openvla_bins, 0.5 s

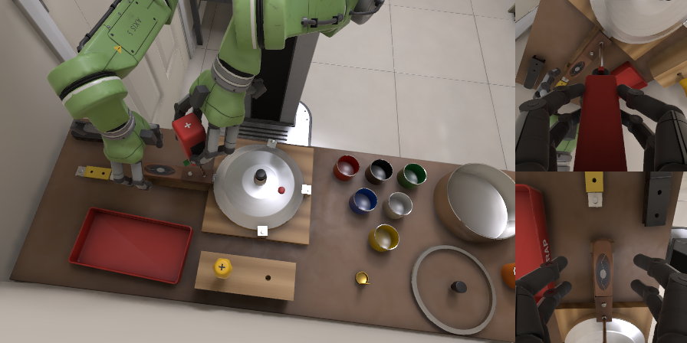R -239 -20 646, -5 38 93, 12 -92 38, 80, tips 18 -48 147, 18 48 147, -18 47 147, -18 -48 147. L -109 -49 546, -45 57 68, 54 78 -30, 35, tips 18 25 146, 18 -26 146, -18 -26 146, -18 25 146. Base. Camera 695, 4 -38 -93

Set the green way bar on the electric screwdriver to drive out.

128 128 128 128 128 128 162 128 128 128 128 128 128 128 128 128 128 128 128 128 128 128 128 128 128 42 128 128 128 128 128 128 128 128 128 128 128 128 128 128 128
